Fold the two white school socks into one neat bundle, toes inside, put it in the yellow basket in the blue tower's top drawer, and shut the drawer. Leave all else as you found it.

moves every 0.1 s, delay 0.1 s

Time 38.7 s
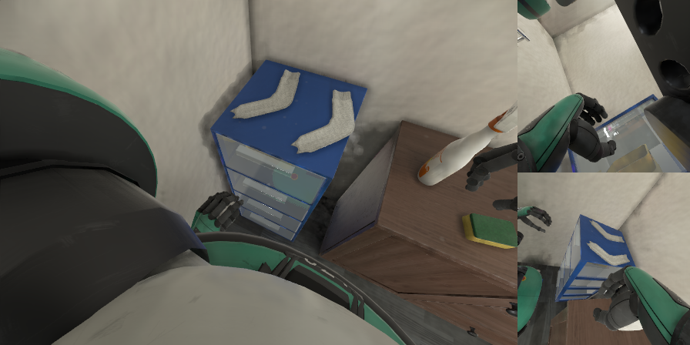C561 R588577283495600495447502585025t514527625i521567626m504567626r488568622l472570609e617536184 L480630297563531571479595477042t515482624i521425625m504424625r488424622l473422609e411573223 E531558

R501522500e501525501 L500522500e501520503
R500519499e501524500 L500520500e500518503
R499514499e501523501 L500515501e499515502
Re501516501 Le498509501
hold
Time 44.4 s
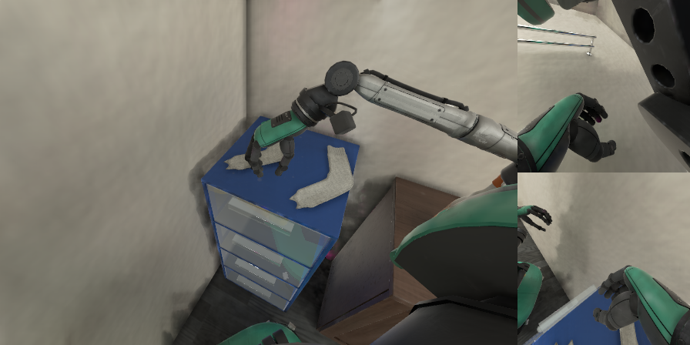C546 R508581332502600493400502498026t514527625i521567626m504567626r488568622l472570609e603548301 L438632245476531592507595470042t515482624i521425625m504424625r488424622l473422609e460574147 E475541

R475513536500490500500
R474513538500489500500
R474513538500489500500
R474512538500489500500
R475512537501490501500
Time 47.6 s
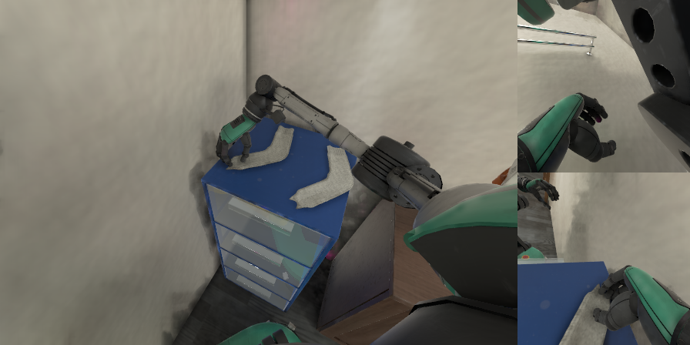C546 R488605365503600492406500465025t515527624i521566626m504566625r488567622l472570609e562563318 L438632245476531592507595470042t515482624i521425625m504424625r488424622l473422609e460574147 E475541

Rm500496500r500495500l500495500
R501503500t500505500i500494500m500495500r500495500l500495500
Rt500505500i500494500m500496500r500495500l500495500
Rt500505500i500494500m500496501r500494500l500495500
Rt500505500i500494500m500496501r500494500l500495500
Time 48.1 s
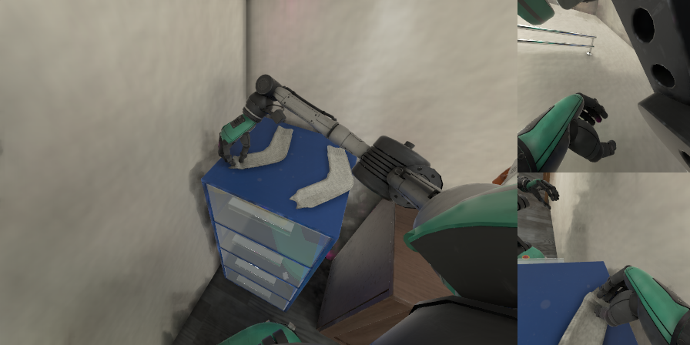C546 R488604364503600492406500465008t515535625i521557626m504559625r488559622l472561609e562563318 L438632245476531592507595470042t515482624i521425625m504424625r488424622l473422609e460574147 E475541

Rt500505500i500494500m500496501r500494500l500495500
R500504499t500506500i500493499m500495500r500494500l500494500
Rt500506500i500493498m500495500r500494500l500494500
Rm500495500r500494500l501494500
R500504500t500502499i499496499m500495500l501495500
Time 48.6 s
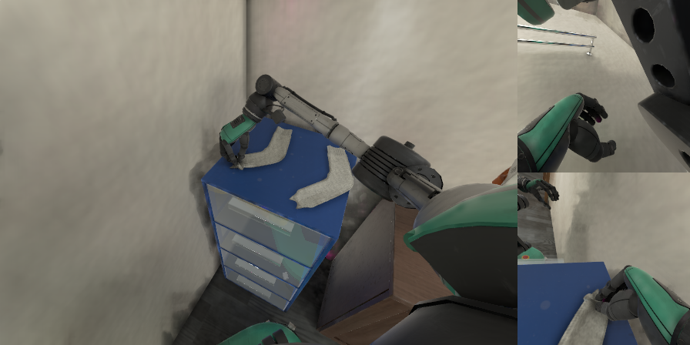C546 R488604364503600492406500465000t515539626i522552626m504551626r487549622l472552610e562563318 L438632245476531592507595470042t515482624i521425625m504424625r488424622l473422609e460574147 E475541

Rt500507498m500499500
R501503500t501514495i499492497m500498498
Rt502521493i499489496m500497498
Rt503523492i499488496m500496498
R500504501
hold
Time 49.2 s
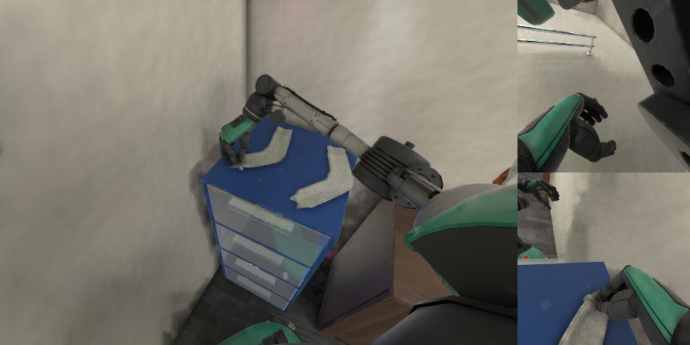C546 R488604364503600492406500465000t515540625i522552626m504550625r487547622l473549609e562563318 L438632245476531592507595470042t515482624i521425625m504424625r488424622l473422609e460574147 E475541

R500503500t502521492
hold
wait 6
R502496501500499500500
R504492502500497500500
R508484505500495500500
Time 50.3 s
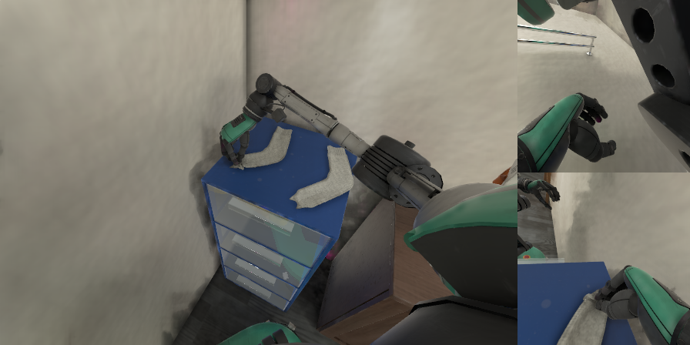C546 R489603365503600492407500463000t515541625i523552626m504550625r487547622l473549609e562563318 L439632245476531592507595470042t515482624i521425625m504424625r488424622l473422609e460574147 E475541

R512479508500493500500
R512481508500494500500
R509487505499496500500
R505494502
R502498501500499500500
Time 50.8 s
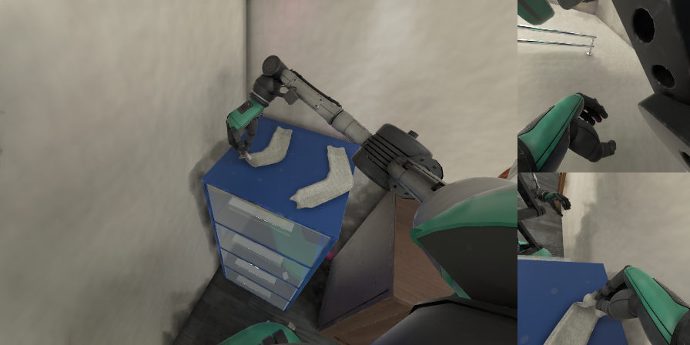C546 R494595368504600492410500456000t515541625i523552626m504550625r487547622l473549609e561558320 L439632245476531592507595470042t515482624i521425625m504424625r488424622l473422609e460574147 E475541

hold
hold
R505498503500499499500
R511496507500497499500
R520495513500494500500
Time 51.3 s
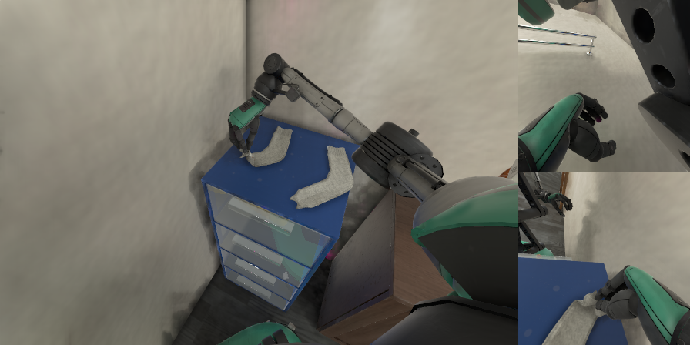C546 R496594369505600492412500453000t515541625i523552626m504550625r487547622l473549609e560557321 L439632245476531592507595470042t515482624i521425625m504424625r488424622l473422609e460574147 E475541

R527496517500491500500
R531501519501490500500
R531508518501489499500
R526514514502490499500
R519517510503492499500t502520492i497487495
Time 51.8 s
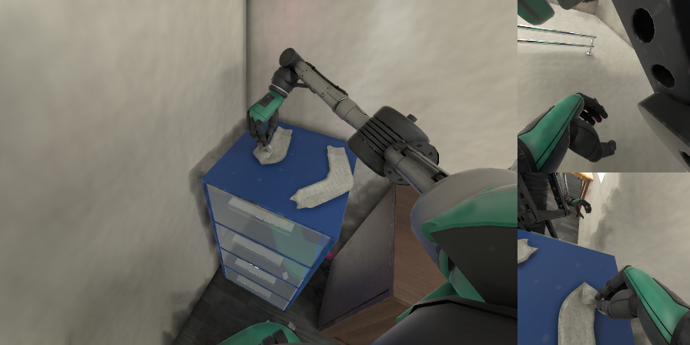C546 R511597378505600495421501438000t515541625i523552626m504550625r487547622l473549609e556552323 L439632245476531592507595470042t515482624i521425625m504424625r488424622l473422609e460574147 E475541

R512514506503496500500t501514495i498492497m501500499r500503500l499503500
R505508503503498500500t501502498i499503500m500506500r500511501l498509501
Rt500493499i499508499m500510500r500509500l500512500
R500499500t500491499i499509499m500510500r500510499l500509500
R499495499500500498500t500491500i499507499r500506499l501505499
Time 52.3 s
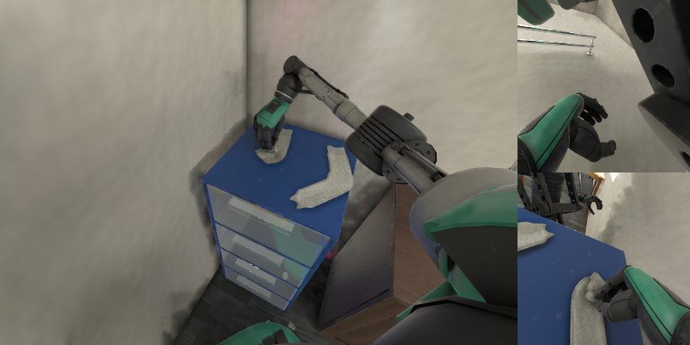C546 R514601380506600499424503435008t515536624i521559625m504559625r487557622l472560610e556552323 L439632245476531592507595470042t515482624i521425625m504424625r488424622l473422609e460574147 E475541

R496492497500499497500t500496501i500502500m500502501l500503500
R490490492501499496500t500499500
R485491488501499495500t500503500i500498500m500498500r500498500l500499500
R485499487t501504499m500499499r500495500l500495500
R487507489500500499500t501509498i500497499m500498499r500495500
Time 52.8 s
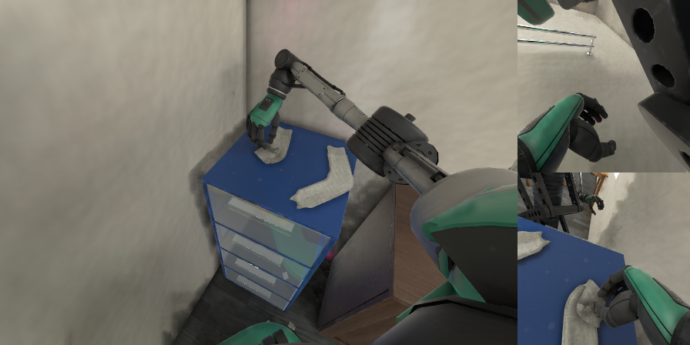C546 R509597376512599500426509434011t515534624i521560625m504560625r487559622l472561609e557553323 L439632245476531592507595470042t515482624i521425625m504424625r488424622l473422609e460574147 E475541

R498511498501501500500t500501500i500499500m500499500r500498500l501499500
R510510508502501500500t500505499i500497499m500498500r500502500l501502500
R518506515503500500500t501509497i500494498m500497499r500500501l500501500
R521502518504500501500t500499500i500501500m501500500r500499500l500499500
R521500518504501501500t500502500i500499500m500499500r500496500l500496500
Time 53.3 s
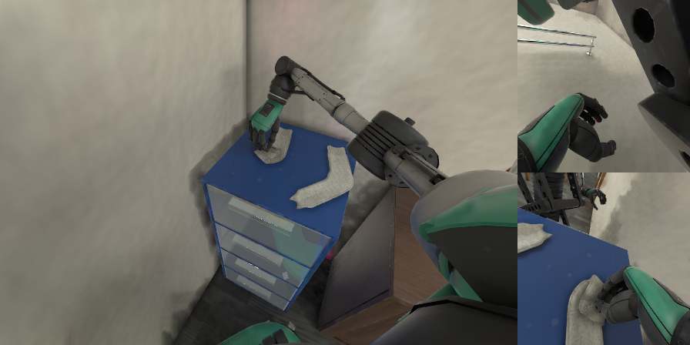C546 R514601380512599504425512435000t516543622i521556624m504557624r487557622l472559610e557553323 L439632245476531592507595470042t515482624i521425625m504424625r488424622l473422609e460574147 E475541

R520501516503501500500t499493503i500502502m500501501r500502499l500502500
R515501512i500501501r500503500
R509500508502500500500t500495501
R504499504
R502499501
